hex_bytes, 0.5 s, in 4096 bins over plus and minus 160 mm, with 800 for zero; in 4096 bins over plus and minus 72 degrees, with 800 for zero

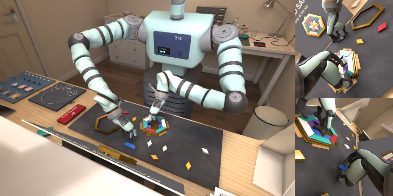R -74 536 444, 3 100 -2, 79 -3 -62, 5, tips 15 25 90, 15 50 92, 6 37 56. L 40 528 546, 4 100 8, 42 -8 90, 13, tips 15 -21 90, 15 -55 92, 5 -38 53. Base. Camera 543, 1 59 81, 100 -1 0

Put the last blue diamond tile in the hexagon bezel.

800800800800800800FFF8008008008027EF8018008077ED8058147F57FB802801C2C7FA8078007F97E0800800808867800800800
